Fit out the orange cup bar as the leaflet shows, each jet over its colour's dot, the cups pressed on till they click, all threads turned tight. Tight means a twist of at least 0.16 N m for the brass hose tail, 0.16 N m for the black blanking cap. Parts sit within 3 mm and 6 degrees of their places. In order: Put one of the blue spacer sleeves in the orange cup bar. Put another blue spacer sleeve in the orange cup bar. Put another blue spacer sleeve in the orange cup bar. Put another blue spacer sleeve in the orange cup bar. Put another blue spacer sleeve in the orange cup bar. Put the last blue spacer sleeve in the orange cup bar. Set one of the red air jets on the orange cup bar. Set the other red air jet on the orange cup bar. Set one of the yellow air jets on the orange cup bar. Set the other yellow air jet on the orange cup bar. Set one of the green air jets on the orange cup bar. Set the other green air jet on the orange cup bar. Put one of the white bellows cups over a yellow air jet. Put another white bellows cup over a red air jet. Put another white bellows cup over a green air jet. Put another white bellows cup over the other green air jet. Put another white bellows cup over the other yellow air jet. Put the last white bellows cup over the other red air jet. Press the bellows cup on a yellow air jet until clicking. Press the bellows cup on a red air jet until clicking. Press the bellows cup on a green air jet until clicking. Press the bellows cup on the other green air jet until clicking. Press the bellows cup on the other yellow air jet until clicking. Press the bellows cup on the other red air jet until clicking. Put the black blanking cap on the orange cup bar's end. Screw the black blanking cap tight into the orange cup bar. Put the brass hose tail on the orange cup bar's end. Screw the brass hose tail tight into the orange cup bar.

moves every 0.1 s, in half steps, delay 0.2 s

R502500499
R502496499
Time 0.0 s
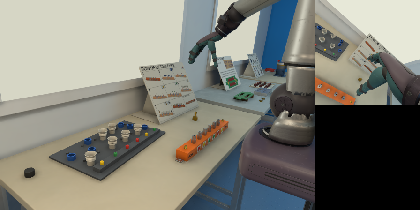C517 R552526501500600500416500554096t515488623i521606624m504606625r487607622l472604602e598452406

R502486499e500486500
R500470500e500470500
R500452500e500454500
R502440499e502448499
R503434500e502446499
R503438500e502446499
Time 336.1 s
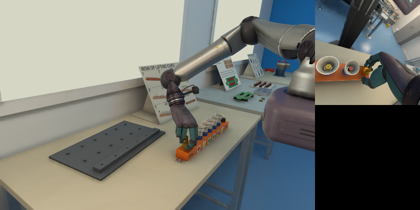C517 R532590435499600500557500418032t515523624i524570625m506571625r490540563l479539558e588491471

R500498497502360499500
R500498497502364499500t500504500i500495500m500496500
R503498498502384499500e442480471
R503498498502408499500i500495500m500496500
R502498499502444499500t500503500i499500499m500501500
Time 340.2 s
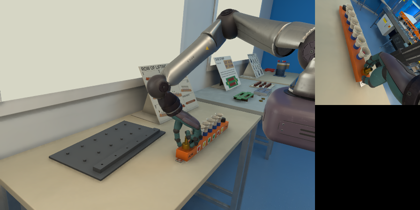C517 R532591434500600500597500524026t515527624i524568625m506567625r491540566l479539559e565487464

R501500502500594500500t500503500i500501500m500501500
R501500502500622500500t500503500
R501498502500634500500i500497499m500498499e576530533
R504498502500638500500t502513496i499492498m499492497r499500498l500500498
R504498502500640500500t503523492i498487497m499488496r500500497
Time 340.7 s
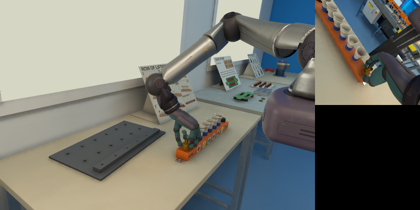C517 R531591434500600500597500478024t514529624i524568626m506568625r491540566l479539559e568489466

R504498502498640501500t503526490i498487496m499486495r500500497l501500497
R503498500498638501500i498487496r500500497
R504498499498638501500t504526490m500487495r500500497l501501498
R504498499500638500500r500500497l500500498
R503498498500628500500t502513496i499494498m500494498r500500499l500500499
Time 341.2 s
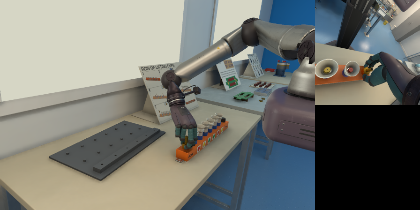C517 R532591435500600500534500406018t514532624i524565625m505565625r490540562l479539556e590492472

R503498498500606500500t500500499i500499500m500499500r500500502l500499501
Rt500498500i500502500m500502500r500500502
R500498497500508503500t500496500i500504500m500504500
R500498497500452503500
R499498498501406502500
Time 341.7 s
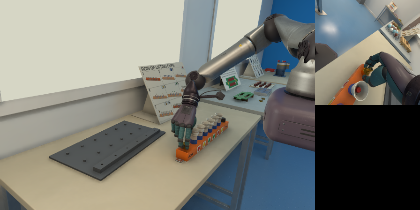C517 R532591435501600500461500408023t513529624i524567625m505567625r491540562l479539556e610487471

R499500498500378500500t501497500r500500501l500500501
R497500500500366500500t501497500m501501500r500500502l500500502
R499498498500362500500l500500503
R499498496502360499500r500500502l500500502e379506484
R499498496502360499500i499501500
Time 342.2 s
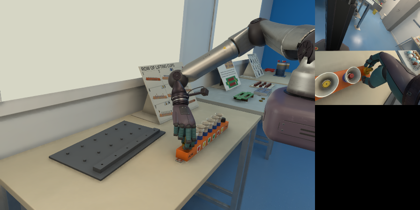C517 R532591435499600500530500405030t514525624i524570625m506570625r491540564l479539557e596492472

R499498496502360499500t501499500l500500501
R500498497502360499500r499501501
R500498497502360499500
R500498497502372499500t500503500i500497500m500496500e433476469
R500498497502394499500
